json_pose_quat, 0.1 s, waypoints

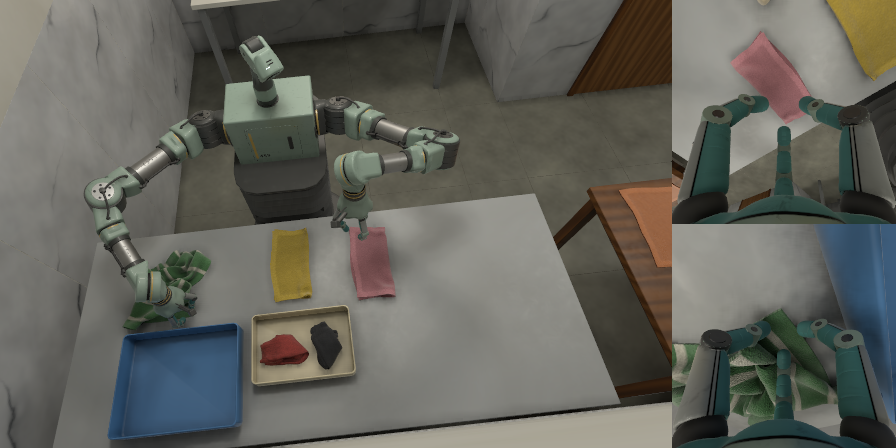R 554 -349 820, 0 0 -100, 50 -86 0, 36, tips 0 -26 146, 23 13 146, -22 13 146. L 428 227 1029, 16 1 -99, -17 -99 -3, 40, tips 0 28 147, 25 -14 147, -24 -14 147. Base. Camera 953 177 2029, -48 -1 -88, 9 99 -5
{"right": {"position": [0.554, -0.349, 0.820], "rotation": [0.000, -0.966, -0.260, 0.000], "gripper": 0.036, "thumb": [0.000, -0.026, 0.146], "index": [0.023, 0.013, 0.146], "middle": [-0.022, 0.013, 0.146]}, "left": {"position": [0.428, 0.227, 1.029], "rotation": [0.010, -0.993, 0.086, -0.082], "gripper": 0.040, "thumb": [0.000, 0.028, 0.147], "index": [0.025, -0.014, 0.147], "middle": [-0.024, -0.014, 0.147]}, "base": [0.000, 0.000, 0.000]}

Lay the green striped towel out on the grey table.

{"right": {"position": [0.554, -0.348, 0.816], "middle": [-0.023, 0.013, 0.146]}, "left": {"position": [0.429, 0.227, 1.029], "thumb": [0.000, 0.029, 0.147], "middle": [-0.024, -0.015, 0.147]}}
